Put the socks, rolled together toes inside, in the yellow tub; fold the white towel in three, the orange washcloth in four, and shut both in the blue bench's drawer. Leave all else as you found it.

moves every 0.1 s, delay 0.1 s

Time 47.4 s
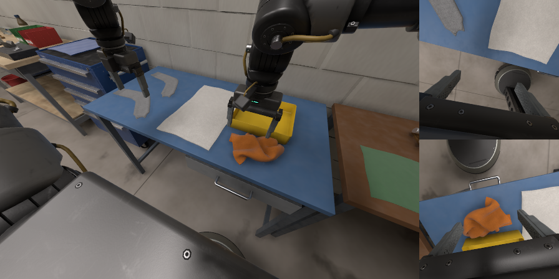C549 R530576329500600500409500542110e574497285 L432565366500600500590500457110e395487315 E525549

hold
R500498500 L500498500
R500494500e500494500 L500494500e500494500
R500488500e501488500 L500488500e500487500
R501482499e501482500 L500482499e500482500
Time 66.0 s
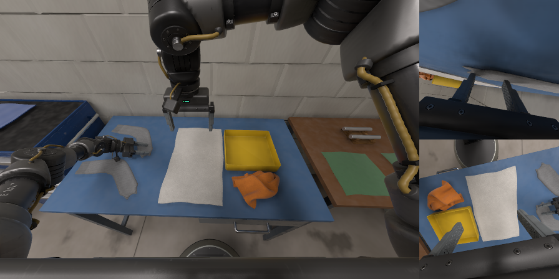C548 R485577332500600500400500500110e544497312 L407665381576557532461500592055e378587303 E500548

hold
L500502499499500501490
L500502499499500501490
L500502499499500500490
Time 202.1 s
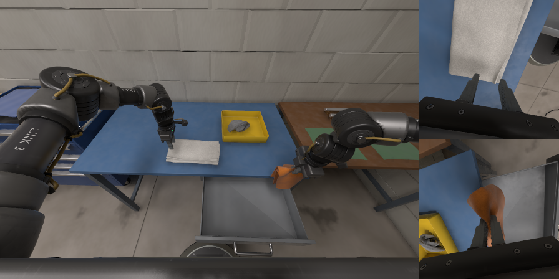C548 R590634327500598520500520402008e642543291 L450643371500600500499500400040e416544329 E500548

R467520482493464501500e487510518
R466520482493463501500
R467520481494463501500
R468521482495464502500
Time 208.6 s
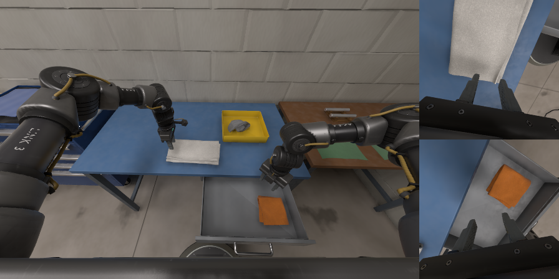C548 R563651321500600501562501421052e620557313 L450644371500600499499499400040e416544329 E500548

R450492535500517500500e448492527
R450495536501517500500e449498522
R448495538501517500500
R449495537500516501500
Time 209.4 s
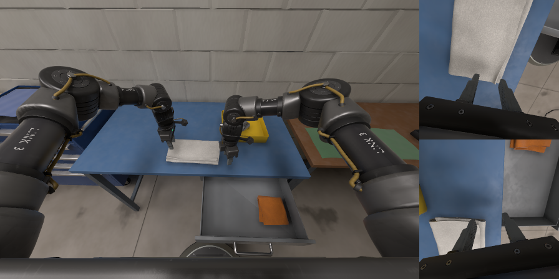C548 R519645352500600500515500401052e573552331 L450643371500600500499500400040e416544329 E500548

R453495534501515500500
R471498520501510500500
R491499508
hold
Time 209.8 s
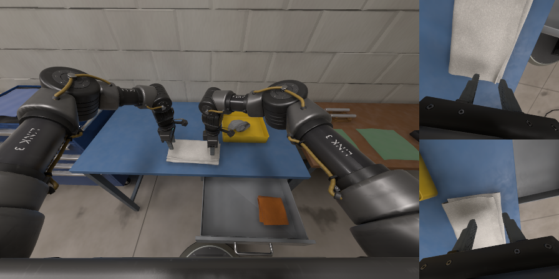C548 R504644364500600500497500400052e550553330 L450644371501600499499499400040e417544329 E500548

hold
hold
hold
R499501500
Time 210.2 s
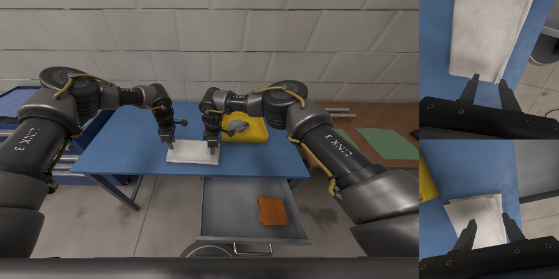C548 R503644364500600501498501400052e549553330 L450643371500600500499500400040e416544329 E500548

hold
hold
hold
hold
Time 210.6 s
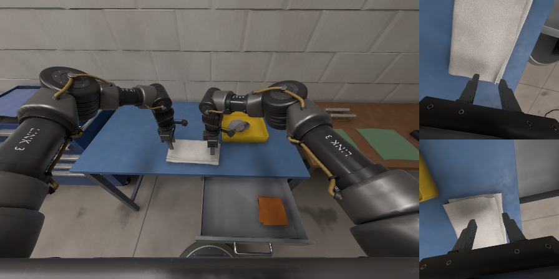C548 R503644364500600501498501400052e549553330 L450644371500600500499500400040e416544329 E500548

hold
R498516499500502500500 L499517497500502500512
R496531497500504500500 L498534495500505500500
R495536497500505500500 L498539495500506500500
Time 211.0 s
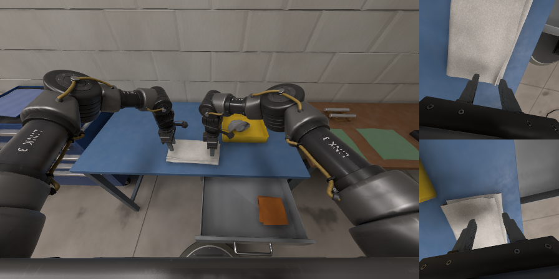C548 R503649364500600500496500400052e548555330 L450648370500600499497499400040e416546329 E500548

R496531499500505500500 L498534496501505500500
R497525499 L498527496501503500500
R499519499 L499519498
R500515499 L500515498
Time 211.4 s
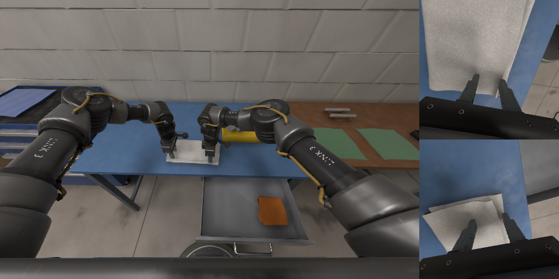C548 R501661363500600500490500400052e544565328 L449662369500600500490500400044e417556329 E500548

R500512499 L501512499
R500507501 L501507500
hold
R500503500
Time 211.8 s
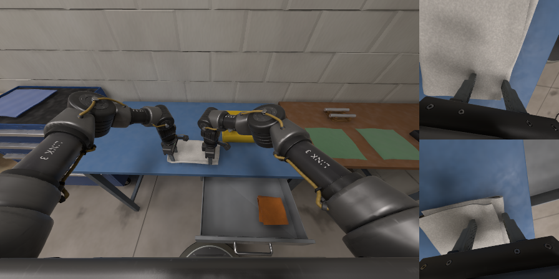C548 R501665363500600500490500400052e542568327 L449665369500600501490501400052e418560330 E500548

L500504500
R500503501500500500490 L500503500499500500490
R500502500500500500490 L500503500499500500490
R500502500500500500490 L500504500500500500490
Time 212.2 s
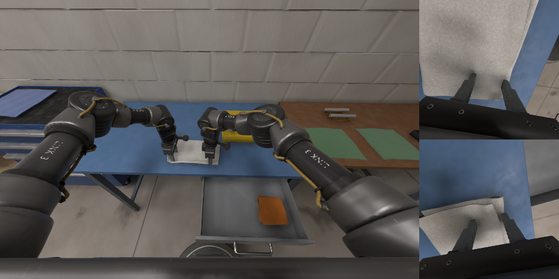C548 R501665363500600500490500400044e542568327 L449665369500600500491500400048e418560329 E500548

R500501501500500501490 L499503500500500500490
R500500500500500500490 L499503499499500500490
R500501500500500500490 L499503499499500500490
R500501500500500500490 L499503499500500500490
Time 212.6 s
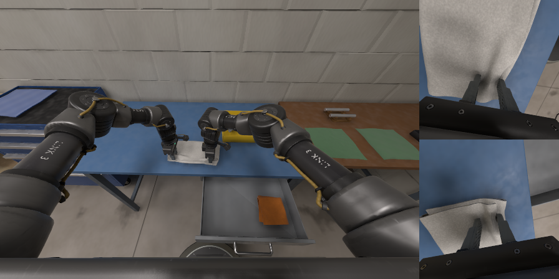C548 R501665363500600501490501400025e543568327 L449665369500600500490500400033e418560329 E500548

R500501500500500500490 L499504500500500500490
R500501500499500500490 L499504500499500500490
R500501500499500500493 L499504499499500501490
R500501501500500500494 L499504499500500501491
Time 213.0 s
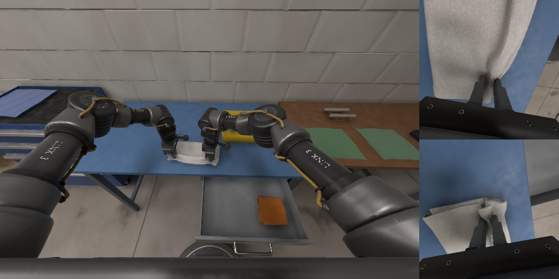C548 R501665363500600500490500400008e543569328 L449665369501600500490500400018e418560330 E500548

L499504499500500500491
L498505500499500500493
L498505500499500500493
L498504499499500500493
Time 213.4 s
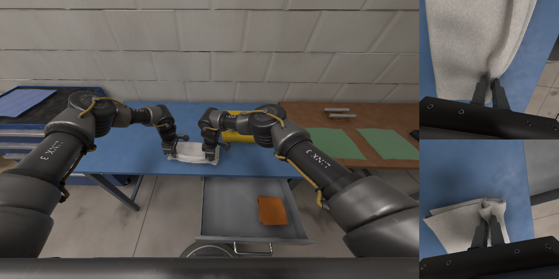C548 R501665363499600501490501400008e543569328 L449665369500600501490501401013e418560330 E500548

hold
R500501501500500500538
R500500500
R500499499
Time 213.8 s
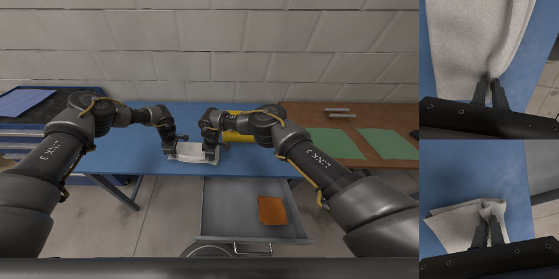C548 R501665363499600501490501400008e543568328 L449665369501600500490500401013e418560329 E500548

R500498499
R500497499501500499500
R499496497503500499500
R499494496505500499500
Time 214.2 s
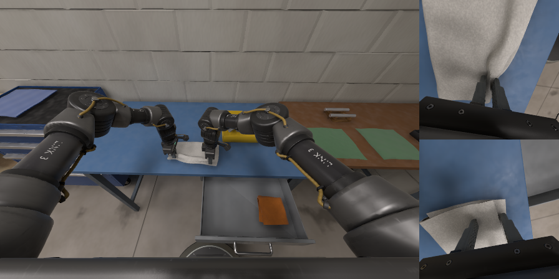C548 R501664362500600502491502400046e544568328 L449665369501600500490500401013e418560329 E500548

R500493495506500499500
R500494495506500500500
R499497495
R498501495501500500500
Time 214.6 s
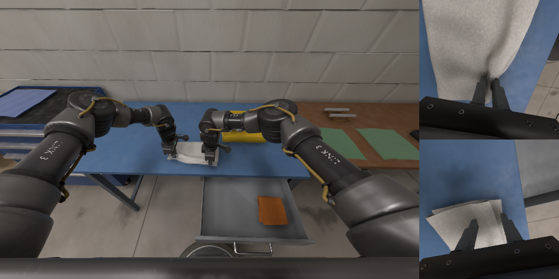C548 R501661360500599510490510401046e549565329 L449665369501600500490500401013e417560329 E500548

R499505497e498500500
R500508499
R500509500
R500510500
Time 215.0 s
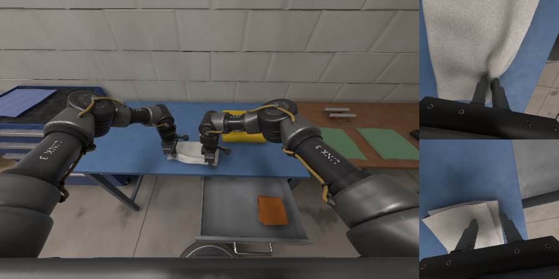C548 R501663359501599511490511401046e549565329 L449665369501600500490500401013e418560329 E500548

R499507500
hold
hold
hold
R500500502499500500460
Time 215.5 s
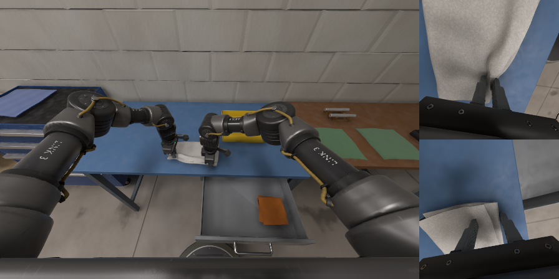C548 R501665358501599511490511401046e549567329 L449665369501600500490500401013e417560329 E500548

R500500503497500500460
R500500504497500500460
R500501503497500500490
R500501503497500501490
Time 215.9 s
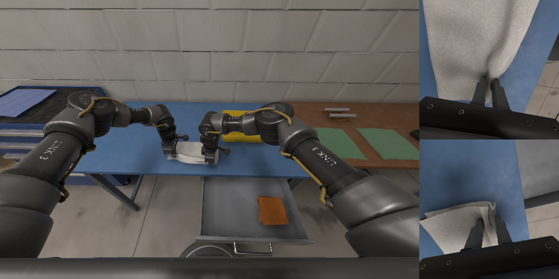C548 R501665359501600507490507401017e548567329 L449665369501600500490500401013e417560329 E500548

R500501503497500501491
R500500503498500500472
hold
hold
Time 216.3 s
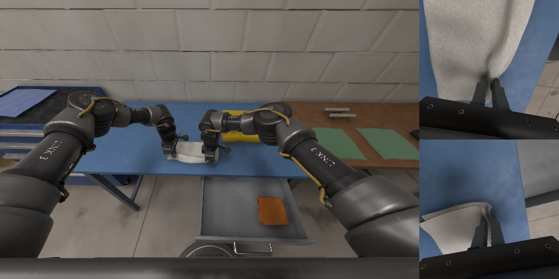C548 R501665360500600504490504401007e546567328 L449665369501600500490500401013e417560329 E500548

hold
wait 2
R500488501 L498491499e499490501
R500475501 L499477499e497479502
R502467500 L501468499
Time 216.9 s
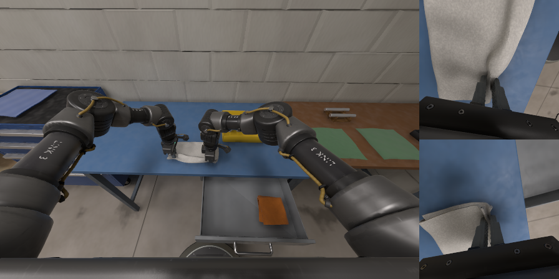C548 R501663360500600504491504401007e547566328 L449664369501600500490500401012e417558329 E500548

R506466497 L505466497
R513462495 L513464493
R520459494e526461505 L520464490
R525458493e528457502 L524465488500500501500
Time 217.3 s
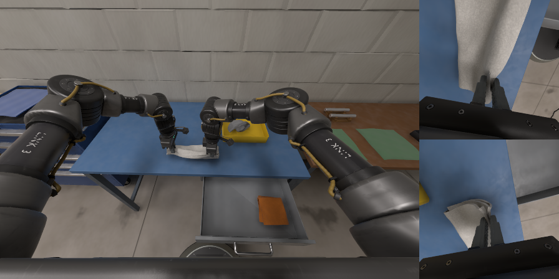C548 R504648359500600504491504401007e554556331 L452650367501600500490500400012e416548329 E500548

R527459491e529457499 L526466486
R530468487500500500500e533465497 L529473483501499500500
R533478482501499500500 L532482479503499500500
R535491478503499499500 L535493474504499500500
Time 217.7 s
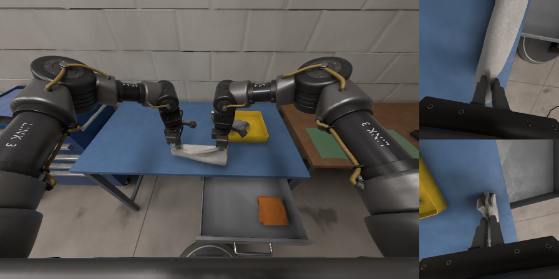C548 R515632355500600505491505401007e567538330 L463636361500600501491501400012e419538329 E500548

R537500475504499499500 L537501471505498499500
R539505472505498500500 L538506468506498499500e523504503
R539506471505498500500 L538506468507498499500e528503503
R538507471505498499500 L539506467507498500500e536503502
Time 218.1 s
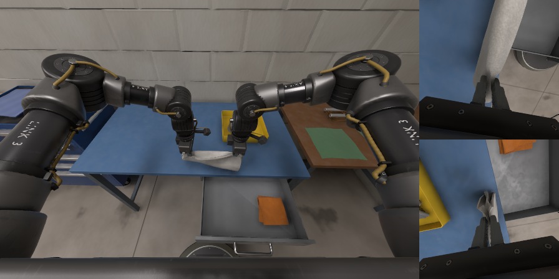C548 R531630345500599511493511401007e585536328 L479635349500600508493508401012e426538329 E500548

R538507471505498499500 L539506467506497500500
R539507471505498499500 L538506467506497499500
R537506473505498499500e531502488 L536506469506498499500
R522504483503498500500 L522504481504499500500
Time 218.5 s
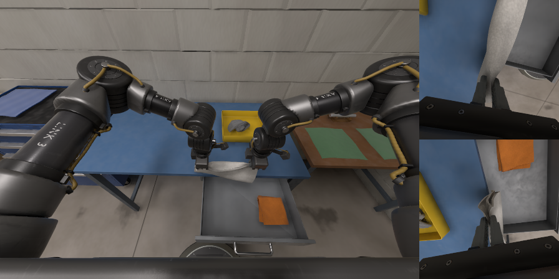C548 R548633332500598518496518402007e601537323 L495637335501598517497517402012e443540330 E500548

L508501493
R499500500
hold
hold
